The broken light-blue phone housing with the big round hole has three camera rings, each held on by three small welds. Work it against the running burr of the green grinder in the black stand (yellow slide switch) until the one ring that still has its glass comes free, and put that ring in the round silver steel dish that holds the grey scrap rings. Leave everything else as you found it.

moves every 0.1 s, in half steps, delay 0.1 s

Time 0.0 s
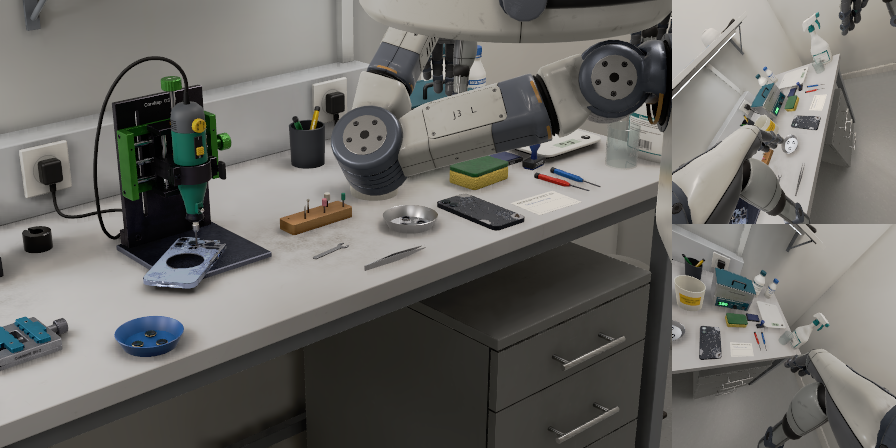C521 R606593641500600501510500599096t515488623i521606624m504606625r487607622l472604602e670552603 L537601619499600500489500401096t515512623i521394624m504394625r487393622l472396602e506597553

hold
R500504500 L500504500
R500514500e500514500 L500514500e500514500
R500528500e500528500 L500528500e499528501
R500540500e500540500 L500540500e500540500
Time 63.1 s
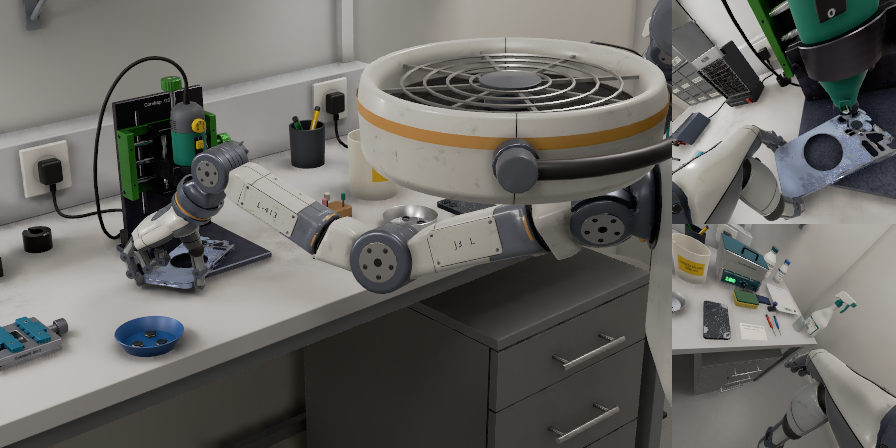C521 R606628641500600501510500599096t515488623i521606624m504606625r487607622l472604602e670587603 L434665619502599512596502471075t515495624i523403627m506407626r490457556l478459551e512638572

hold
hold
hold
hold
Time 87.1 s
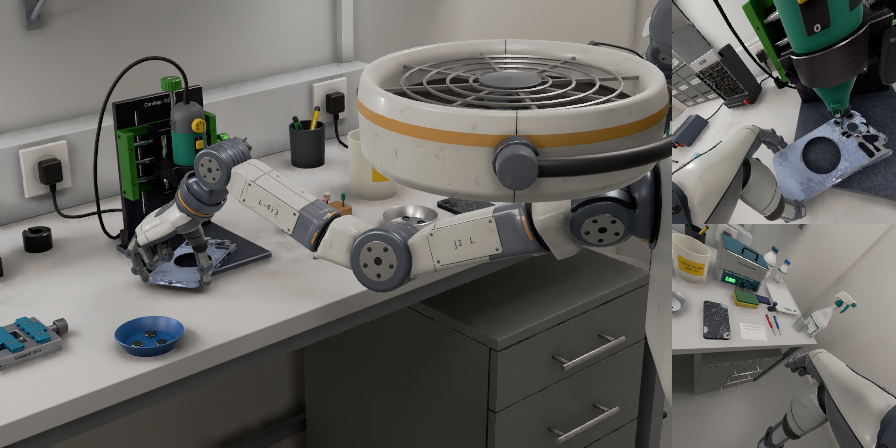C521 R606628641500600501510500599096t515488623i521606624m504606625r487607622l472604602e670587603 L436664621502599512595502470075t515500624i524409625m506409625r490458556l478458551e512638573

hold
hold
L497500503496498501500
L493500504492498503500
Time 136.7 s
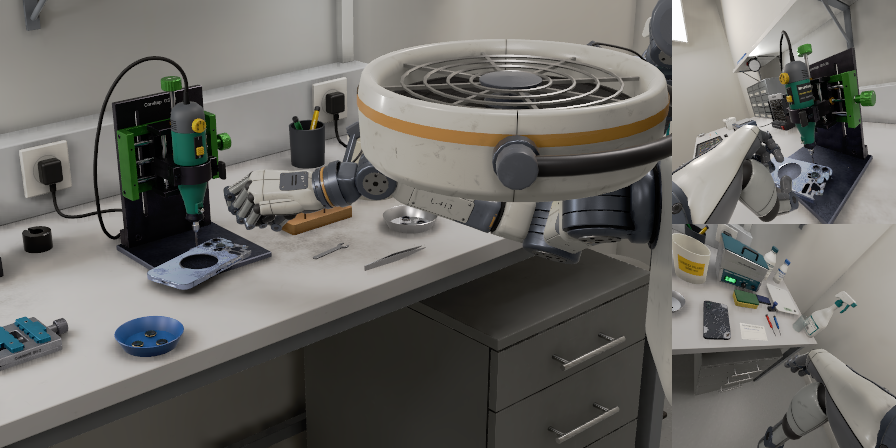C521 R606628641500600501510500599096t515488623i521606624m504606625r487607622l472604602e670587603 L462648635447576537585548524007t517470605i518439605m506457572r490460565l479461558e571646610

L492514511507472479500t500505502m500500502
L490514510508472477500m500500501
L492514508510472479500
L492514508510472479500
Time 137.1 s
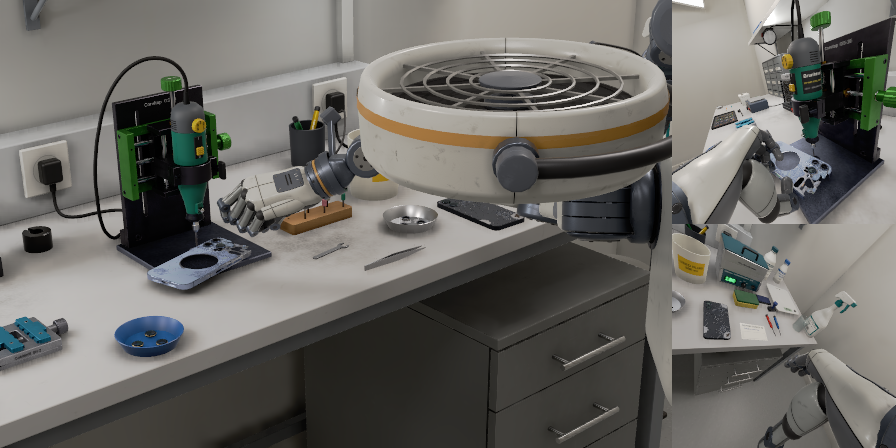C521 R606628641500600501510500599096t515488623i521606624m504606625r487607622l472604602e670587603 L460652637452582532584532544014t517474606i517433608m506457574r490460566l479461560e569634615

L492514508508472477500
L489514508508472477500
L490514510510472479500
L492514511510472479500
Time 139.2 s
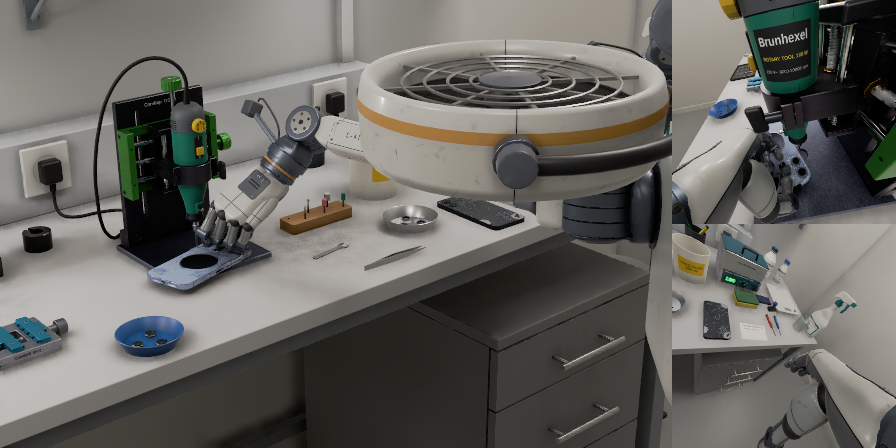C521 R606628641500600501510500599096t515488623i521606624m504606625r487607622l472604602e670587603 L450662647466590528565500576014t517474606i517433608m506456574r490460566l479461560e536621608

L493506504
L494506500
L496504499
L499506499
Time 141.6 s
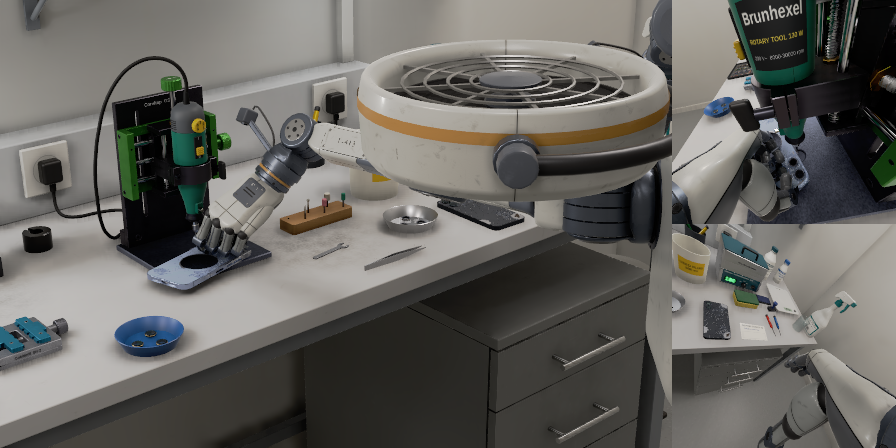C521 R606628641500600501510500599096t515488623i521606624m504606625r487607622l472604602e670587603 L448665646466590529565500576007t518469606i518438607m506456574r490460566l479461560e531621605

Lt500497501i500504501
Lt499496501i500504501
Li500504500
Lt499499499i500502499r500500499l500500499
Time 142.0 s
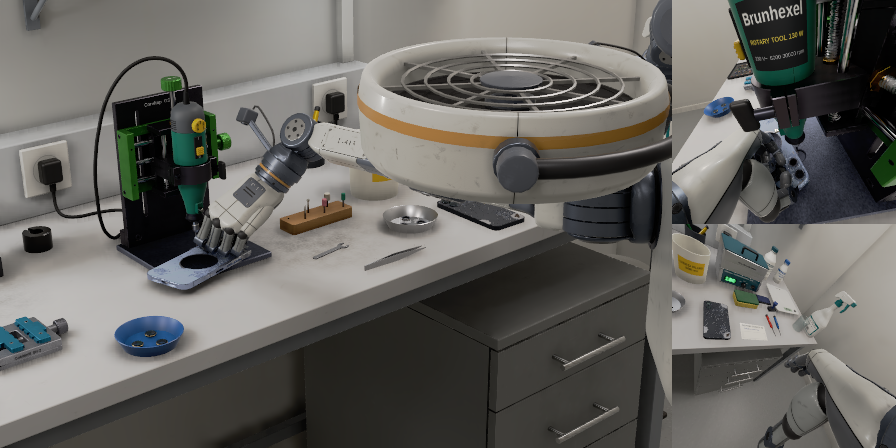C521 R606628641500600501510500599096t515488623i521606624m504606625r487607622l472604602e670587603 L448665646466590529565500576002t518466606i519442608m506456574r490460566l479461560e531621605

Lt500497498i501503498m500500497r500500497l500500497
Ll501500497
L500496500i501503499m500500497r500500497
L500488500i500502500m500500497r500500497l501499497
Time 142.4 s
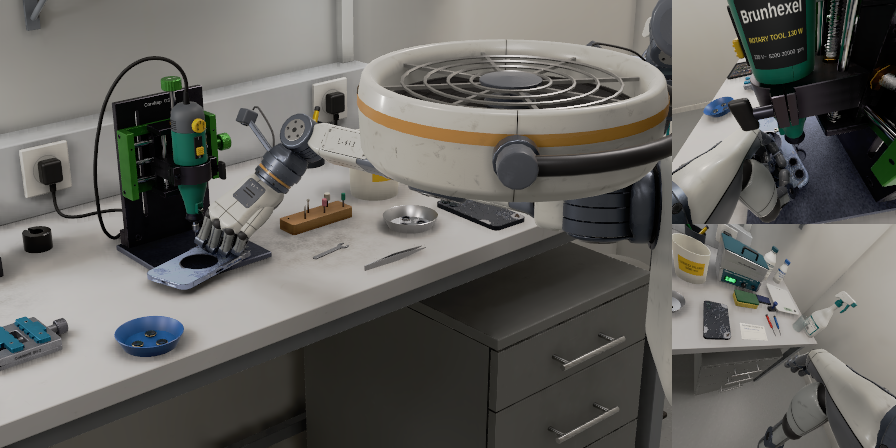C521 R606628641500600501510500599096t515488623i521606624m504606625r487607622l472604602e670587603 L448665646467590529565500576000t518463605i519446607m506456572r490460564l479461557e531621605

L503482497t500499500m500500497r500500497
L507482493t499501502i499499502m501500500r500500499l500500499
Lt499497502i500502501m500500505r500500505l500501505
Ll500501505
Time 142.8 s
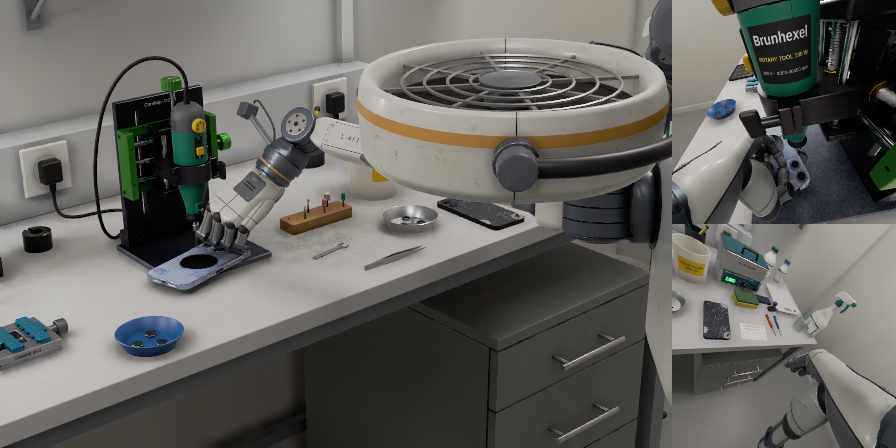C521 R606628641500600501510500599096t515488623i521606624m504606625r487607622l472604602e670587603 L449662646467590529565500576000t518462605i519447607m506456569r490460561l479460555e535621608

L499500499t500495500
Lt500499499
L500500500t500498498i500503498m500500499r500499499l500500499
Lt500500499i500500499
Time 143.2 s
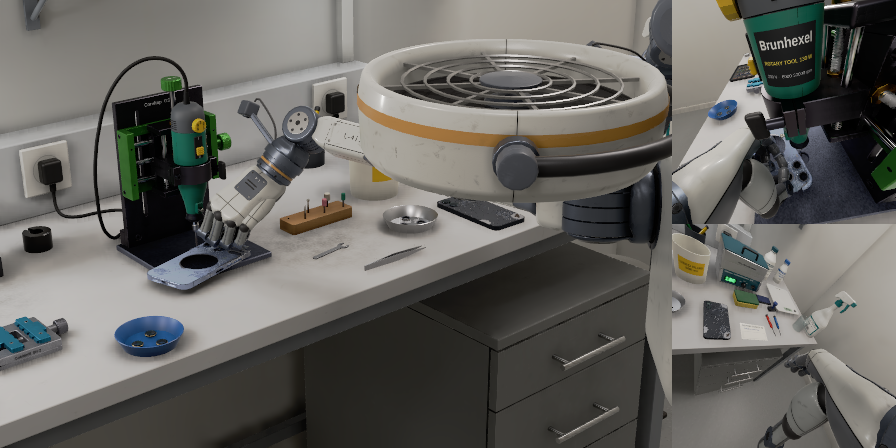C521 R606628641500600501510500599096t515488623i521606624m504606625r487607622l472604602e670587603 L449661646467590529565500576000t517460606i519448608m506457573r490460566l479461560e535621608

Lt500506501i499493500m500500501
Lt500510499i498486500r500500501l500500501
Lt500513501i498486500
Lt500509501
Lt500505500
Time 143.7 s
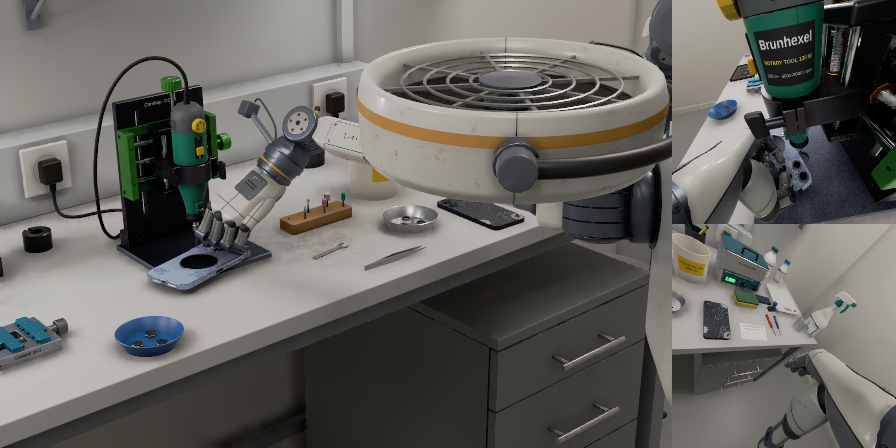C521 R606628641500600501510500599096t515488623i521606624m504606625r487607622l472604602e670587603 L449661646467590529565500576007t517469606i518436608m506457574r490460566l479461560e535621608

Lt500501500
hold
hold
L500500500499504499500
L501500499496512496500
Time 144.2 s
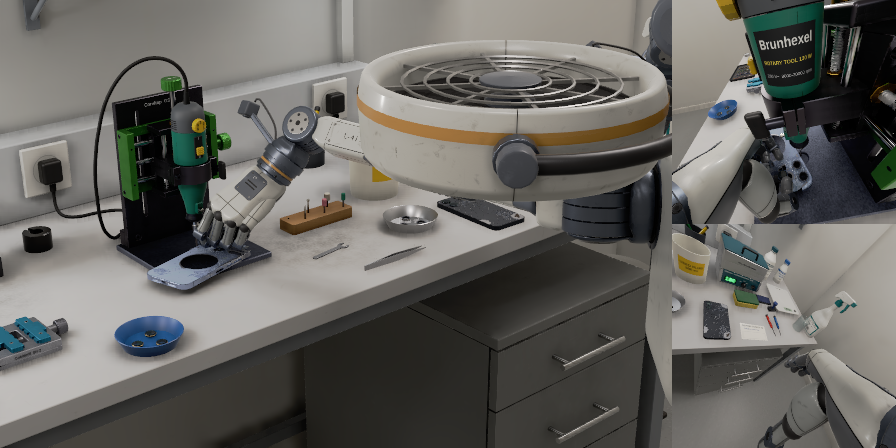C521 R606628641500600501510500599096t515488623i521606624m504606625r487607622l472604602e670587603 L449661646467590529565500576014t517473607i517433608m506457574r490459566l479461560e535621608

L503500497494518494500
L503500497492524494500
L503500497490530493500
L503500497489532492500
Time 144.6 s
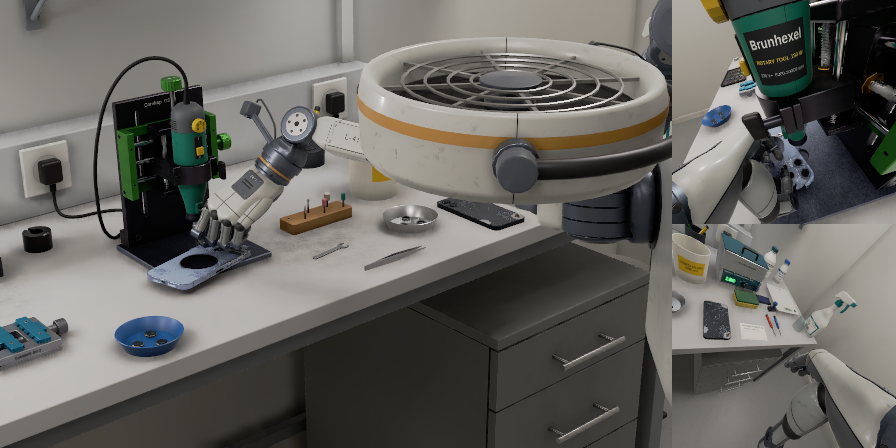C521 R606628641500600501510500599096t515488623i521606624m504606625r487607622l472604602e670587603 L449661645472592528572501569014t517473607i517433608m506457574r490459566l479461560e538622610

L504500499490530493500
L504500499490526493500
L501500499493520493500
L500500497496516496500
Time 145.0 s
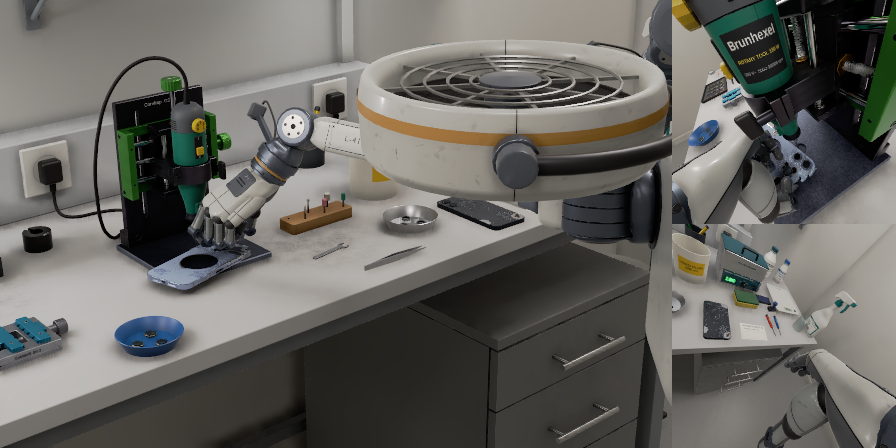C521 R606628641500600501510500599096t515488623i521606624m504606625r487607622l472604602e670587603 L451662644484595526586501551014t517473607i517433608m506457574r490459566l479461560e540621611

L501500499499510499500
L501500501
hold
hold
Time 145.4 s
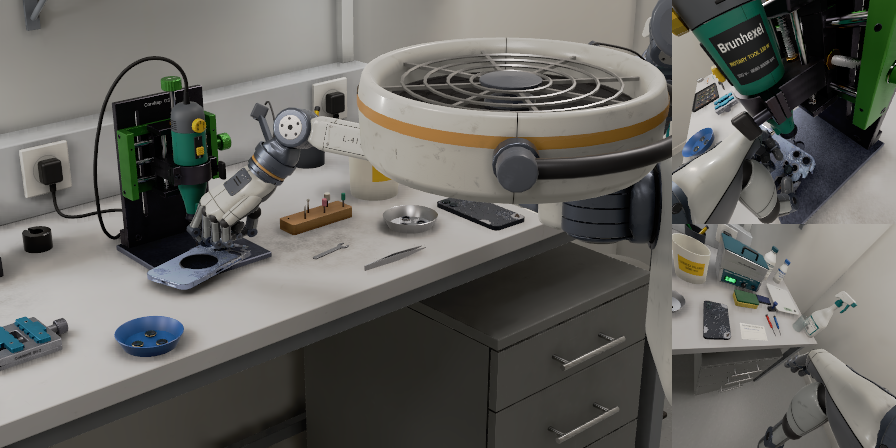C521 R606628641500600501510500599096t515488623i521606624m504606625r487607622l472604602e670587603 L451662644489596524591500542014t517473607i517433608m506457574r490459566l479461560e540621611

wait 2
L497504500
L496508501
L496512504
L496510504
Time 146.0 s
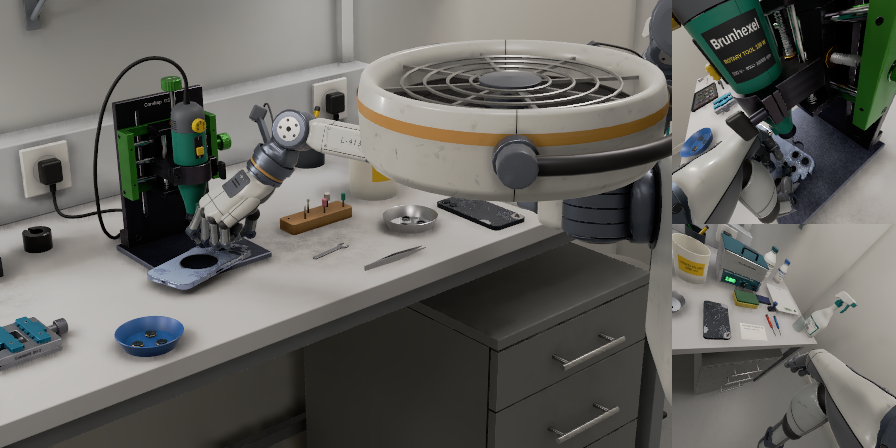C521 R606628641500600501510500599096t515488623i521606624m504606625r487607622l472604602e670587603 L450663644489596524590500543014t517473607i517433608m506457574r490459566l479461560e539621610

L497506500
L497504497
L499506499
L499508499
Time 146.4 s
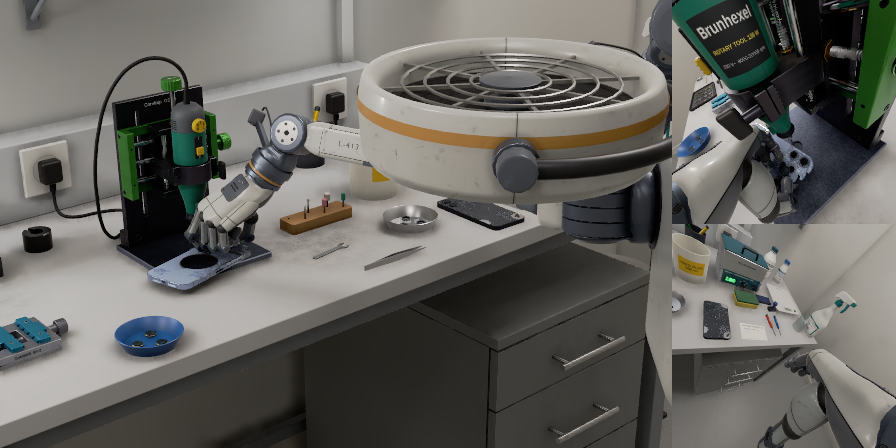C521 R606628641500600501510500599096t515488623i521606624m504606625r487607622l472604602e670587603 L450664644489596524590500543014t517473607i517433608m506457574r490459566l479461560e538622609

L499506499
L501500501
Lt500501500
hold
hold
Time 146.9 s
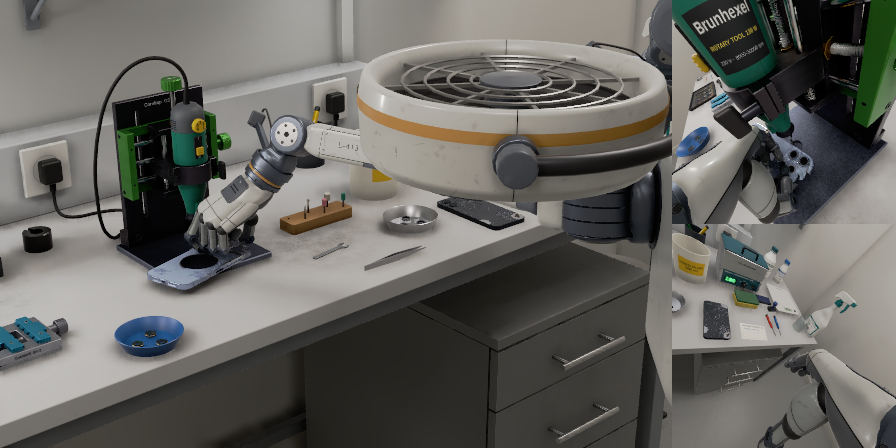C521 R606628641500600501510500599096t515488623i521606624m504606625r487607622l472604602e670587603 L450665644489596524590500543014t517474606i517433607m506457574r490459566l479461560e538622609

hold
Li500499501
hold
L500502500
Lt500495500i500505500
hold
Li500505500
Lt500498500i500505500
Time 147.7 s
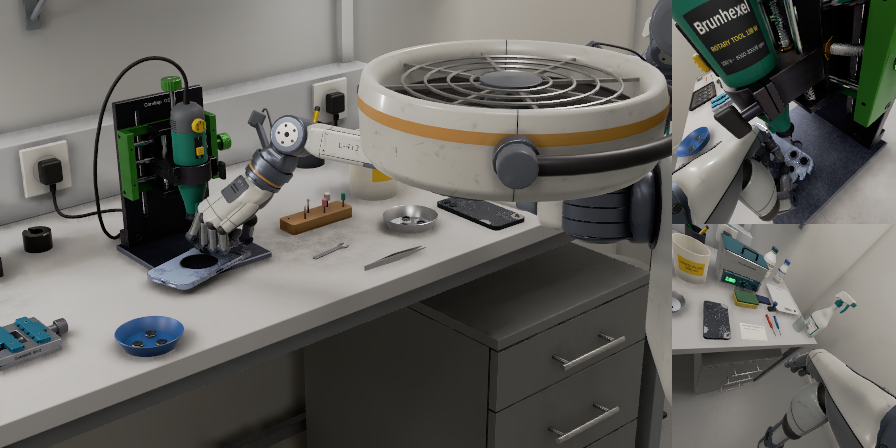C521 R606628641500600501510500599096t515488623i521606624m504606625r487607622l472604602e670587603 L450665644489596524590500543009t517470606i518436608m506457574r490459566l479461560e538622609

Li500505500
Lt500498500i500505500
Lt500497500i500505500
Lt500496500i500505500
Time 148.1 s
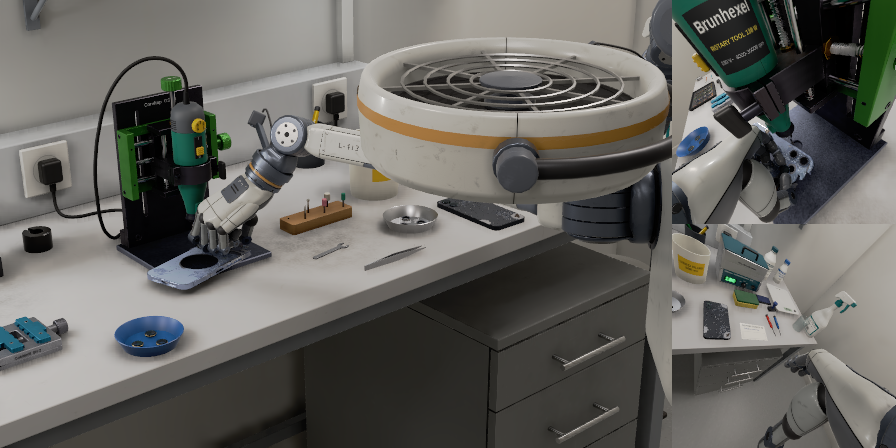C521 R606628641500600501510500599096t515488623i521606624m504606625r487607622l472604602e670587603 L450665644489596524590500543004t517468606i518442608m506457574r490459566l479461560e538622609

Lt500500499i500501499
Lt501498498i501503498m500500498r500500498l500499498
Lt501497497m500500497r500500497l501500497
Lt501496498i501504498m500500497l501500497
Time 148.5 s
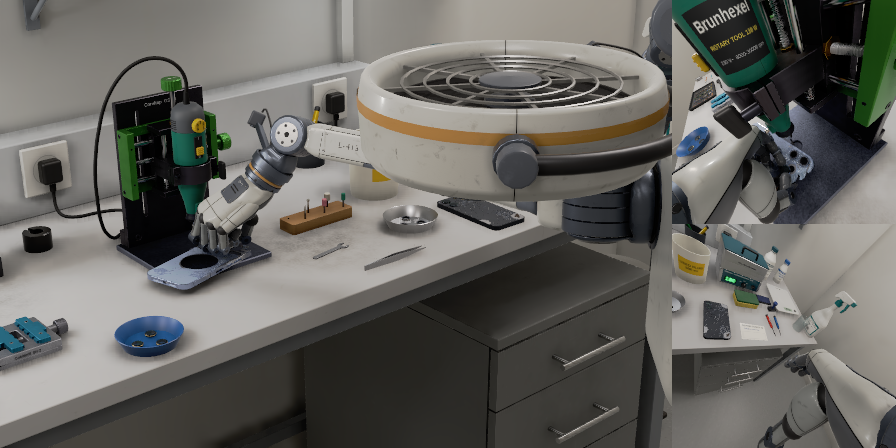C521 R606628641500600501510500599096t515488623i521606624m504606625r487607622l472604602e670587603 L450665644489596524590500543003t518468606i519442608m506457573r490459565l478461559e538622609

Lm500500497r500500497l501499497
L499502501m500500497r500500497l500500497
Lm500500497l500500498
Lm500500497r500500497l500500498
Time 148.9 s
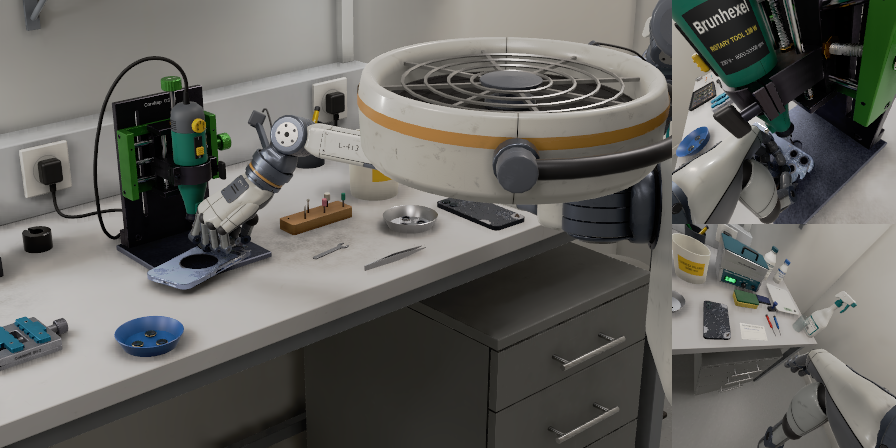C521 R606628641500600501510500599096t515488623i521606624m504606625r487607622l472604602e670587603 L450665644489596524590500543003t518467607i519442608m506456569r490460561l479460555e538622609

hold
Lm500500497r500499498l500499498
L500498500499498499500
L500496500
L500492500t499497498m500499499r499499499l500499499
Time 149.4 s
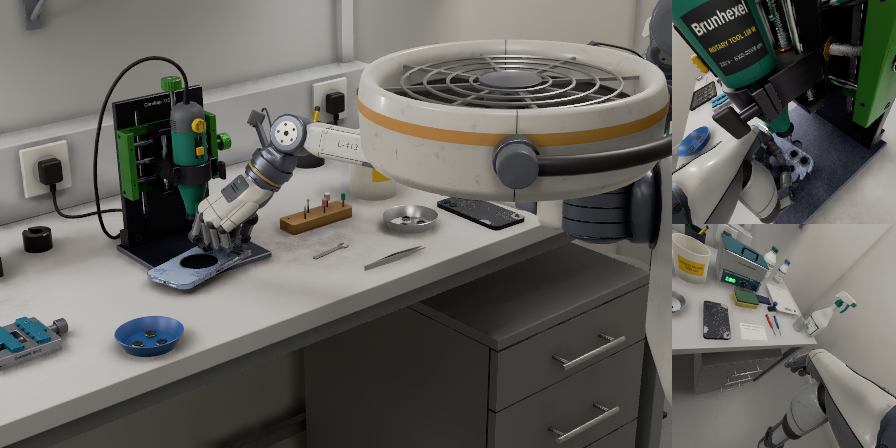C521 R606628641500600501510500599096t515488623i521606624m504606625r487607622l472604602e670587603 L450664645489597523590500543003t518467607i519442608m506456565r490459559l479460553e537622609

L500490497
L501490496
L504492496
L504492496
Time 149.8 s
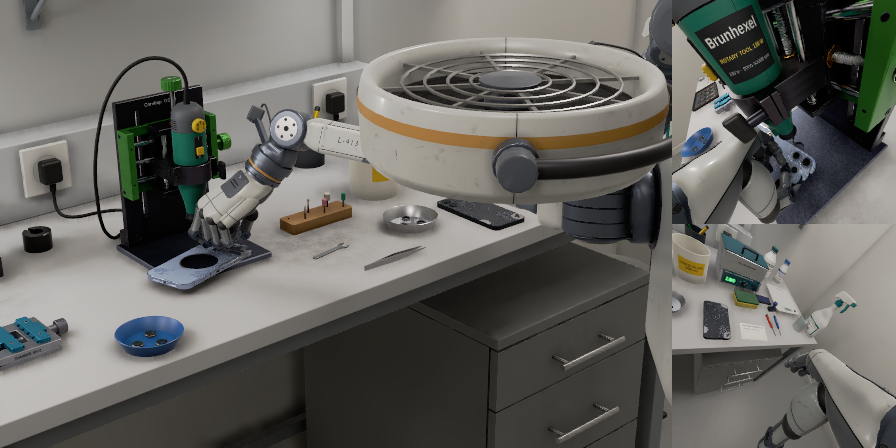C521 R606628641500600501510500599096t515488623i521606624m504606625r487607622l472604602e670587603 L450663644489597523590500543003t517467607i519442608m506456565r490458558l478459552e537621609

L506492494
L507492493
L506496494
hold
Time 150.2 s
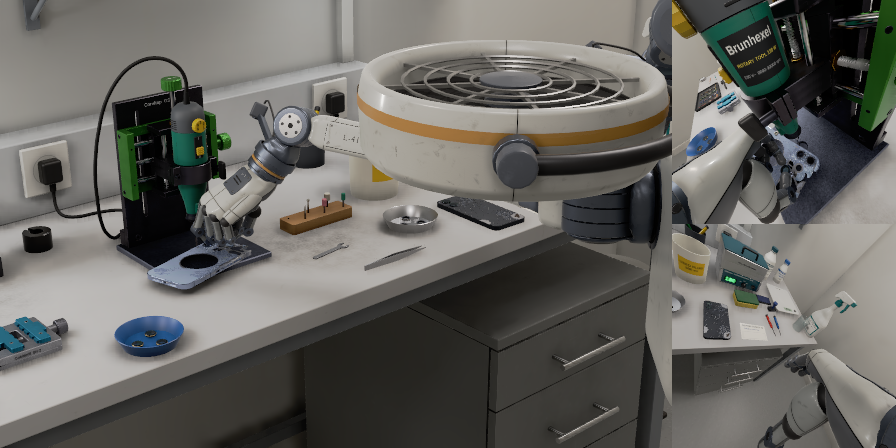C521 R606628641500600501510500599096t515488623i521606624m504606625r487607622l472604602e670587603 L451661643489597523590500544003t517467607i519442608m506456565r490458558l478459552e540621611

hold
L516490493
L534480486500502500500
L557474489500508500500
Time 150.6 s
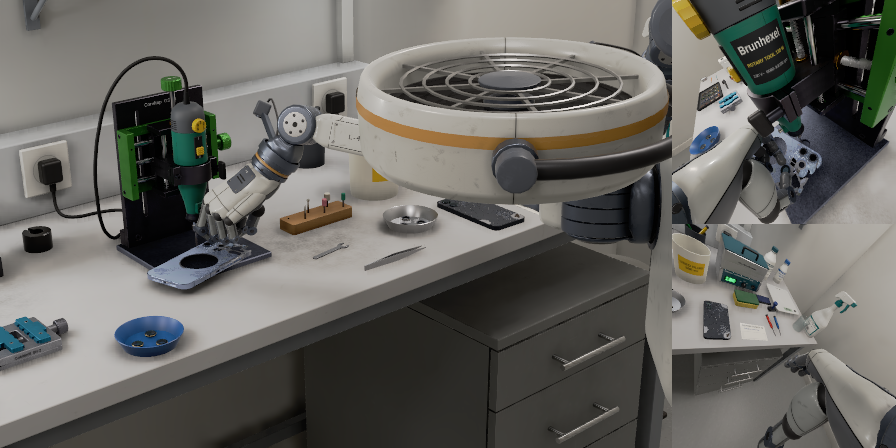C521 R605628641500600501510500599096t515488623i521606624m504606625r487607622l472604602e670587603 L454659641489597523590500543003t517467607i519442608m506456565r490458558l478459552e542621612

L571476497497516500500
L581484515497524500500
L583494532497530500500e579494514
L583500541496534499500e574492508
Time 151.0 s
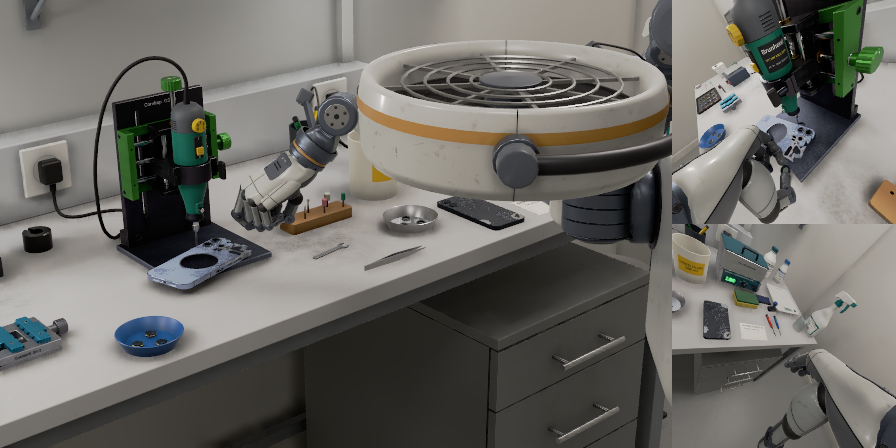C521 R606628641500600500510500599096t515488623i521606624m504606625r487607622l472604602e670587603 L469655643492597524595501531003t517467607i519442608m506456565r490458558l478459552e559621617

L583500541497536497500e566492504
L583498541499536499500
L582498542497534500500e557518494
L581500541497534500500e544540490
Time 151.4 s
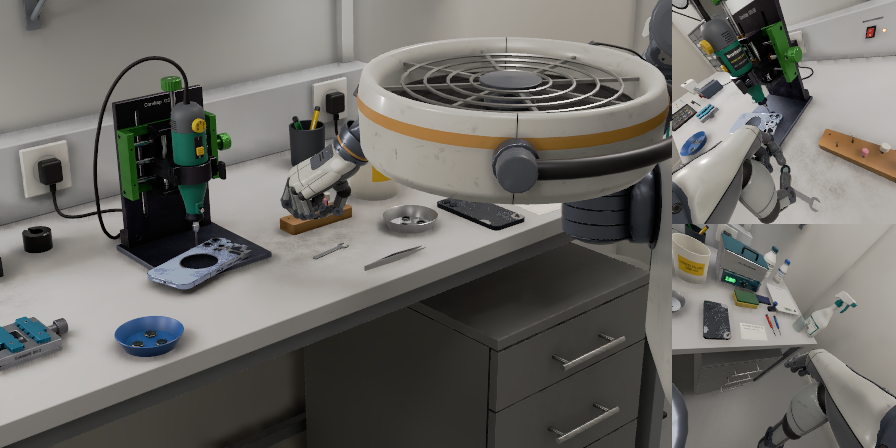C521 R606628641500600500510500599096t515488623i521606624m504606625r487607622l472604602e670587603 L488655652499597523600500505003t517467607i519442608m506456565r490458558l478459552e574620618

L581500541499534499500e537550486
L583500541499532499500e531552483
L585504542499528499500e527550482
L579510540499518499500e521546482
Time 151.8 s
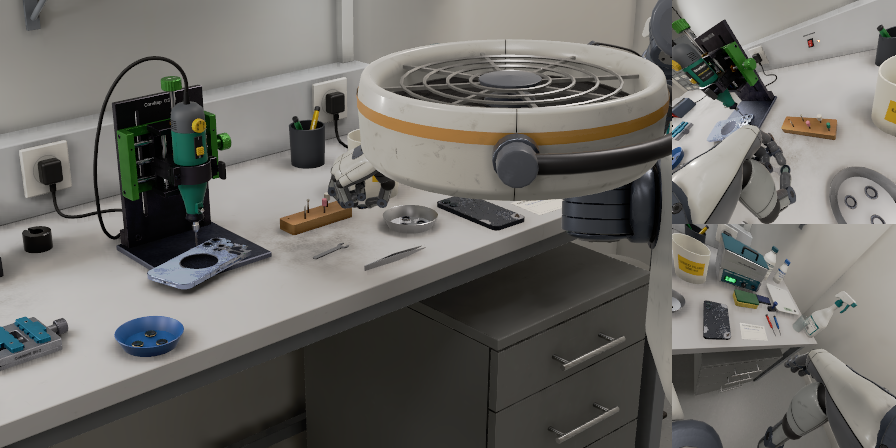C521 R606628641500600501510500599096t515488623i521606624m504606625r487607622l472604602e670587603 L506655661504598520598500481003t517467607i519442608m506456565r490458558l478459552e583629616

L569512535499508499500e516542482
L551512525e508532486
L537510517e503524489
L517504508
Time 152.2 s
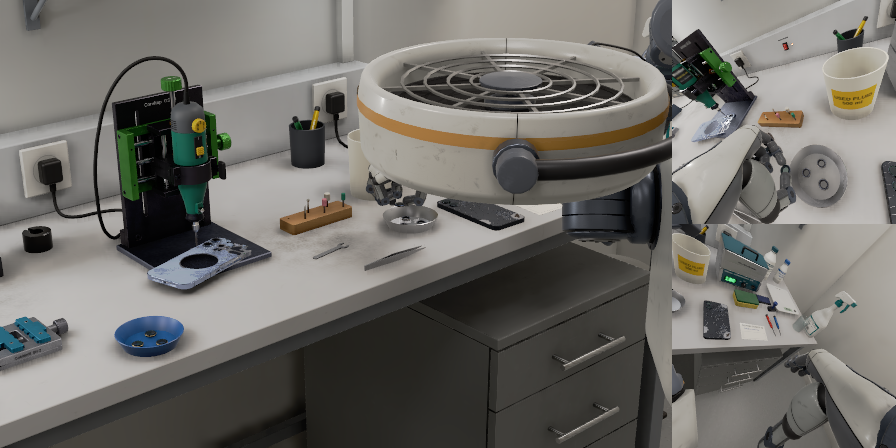C521 R606628641500600500510500599096t515488623i521606624m504606625r487607622l472604602e670587603 L520657668505598519597500475003t517467607i519442608m506456565r490458558l478459552e587638612

hold
L500500500
hold
L500502503
L503510517e489508500
L507520533e477514500
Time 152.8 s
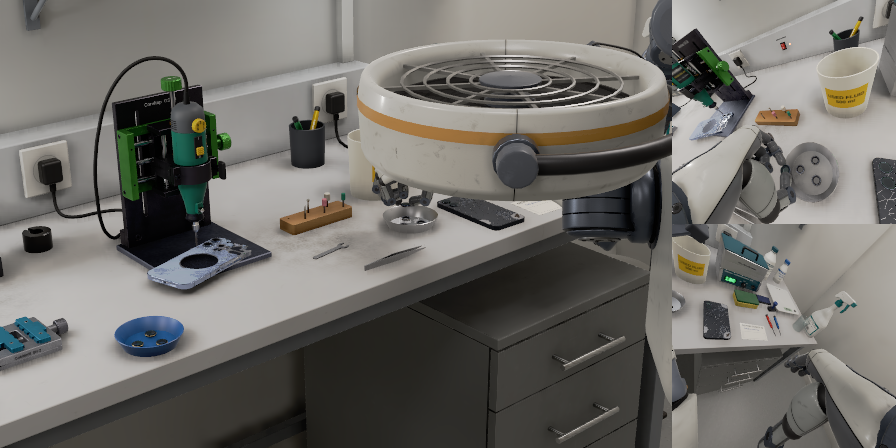C521 R606628641500600501510500599096t515488623i521606624m504606625r487607622l472604602e670587603 L521658669506598520597500475003t517467607i519442608m506456565r490458558l478459552e587640611

L509528537e475518497
L507530530e475520494
L503530517e477524492
L501528507e482524490
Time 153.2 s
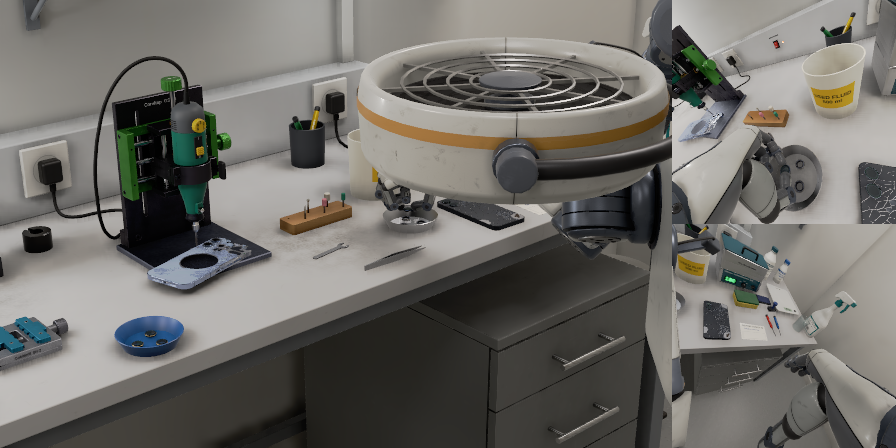C521 R606628641500600501510500599096t515488623i521606624m504606625r487607622l472604602e670587603 L523663676506598519597500475003t517467607i519442608m506455565r490458558l478459552e582643610

L500518500e490518493
Le497506497
L500500500
hold
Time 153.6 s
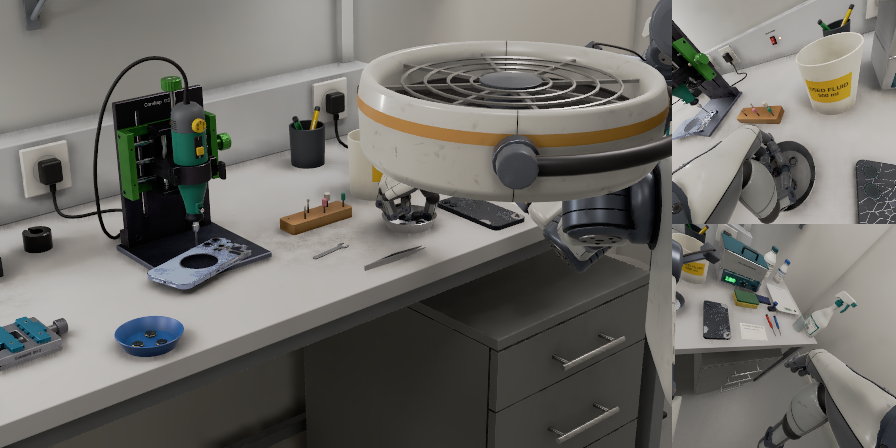C521 R606628641500600500510500599096t515488623i521606624m504606625r487607622l472604602e670587603 L523667677506598520597500475003t517467607i519442608m506456565r490458558l478459552e579647609

hold
L500502500
L500504500e492508497
Le486512494
L499504499
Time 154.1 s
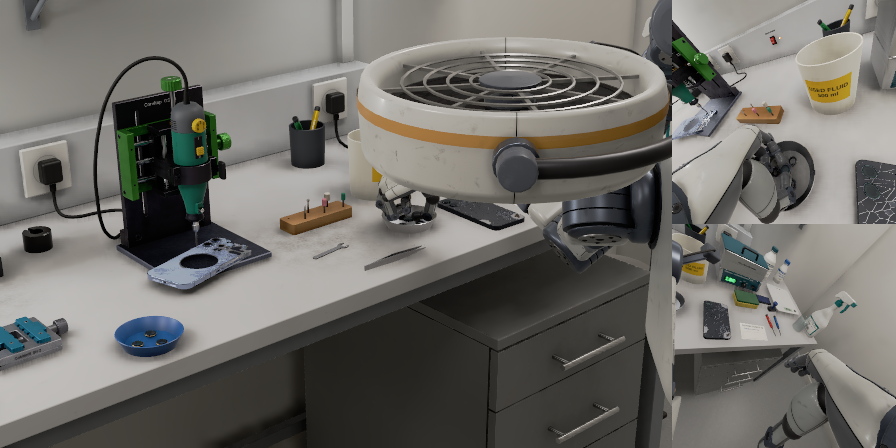C521 R606628641500600501510500599096t515488623i521606624m504606625r487607622l472604602e670587603 L523667677506598520597500474003t517467607i519442608m506456565r490458558l478459552e579647609

L500500500e506496503
hold
hold
hold
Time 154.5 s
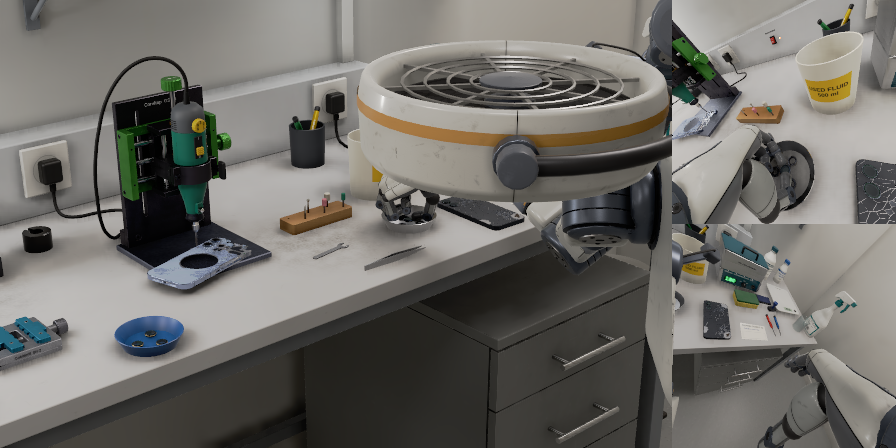C521 R606628641500600500510500599096t515488623i521606624m504606625r487607622l472604602e670587603 L523667677506598520597500474003t517467607i519442608m506456565r490458558l478459552e579648609

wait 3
L499502499
L499504499501498501500e490512493
Le486514492
L499506499500500500500
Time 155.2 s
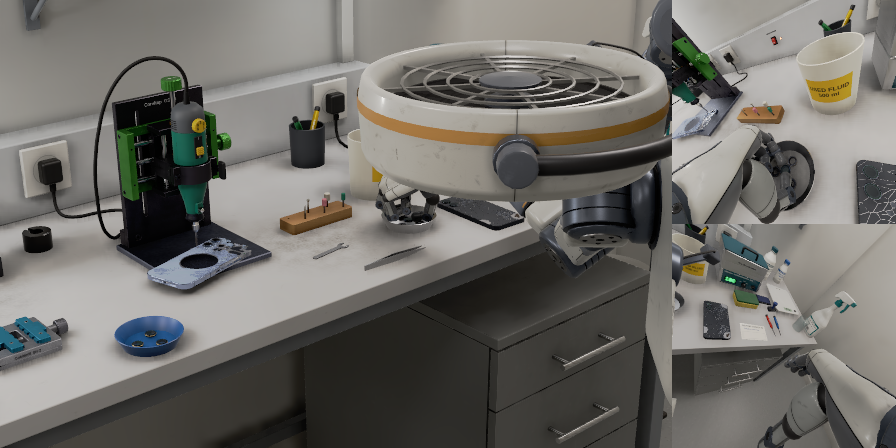C521 R606628641500600501510499599096t515488623i521606624m504606625r487607622l472604602e670587603 L523667677505598520597501475003t517467607i519442608m506456565r490458558l478459552e578649608

Le490508496
L500500500e500500500
hold
hold
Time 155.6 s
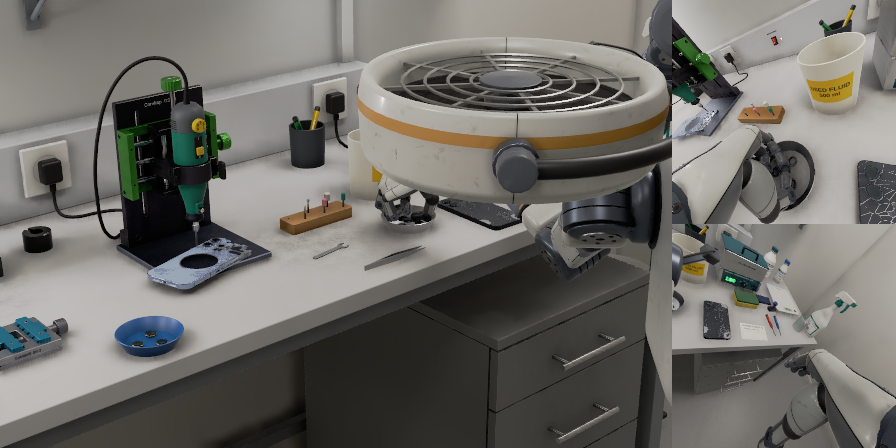C521 R606628641500600501510500599096t515488623i521606624m504606625r487607622l472604602e670587603 L523667677505598520597500475003t517467607i519442608m506456565r490458558l478459552e576650607

hold
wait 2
Lt500498499i500503499
Lt500499500i500501500
L500500500t500501500i500499500e492504497
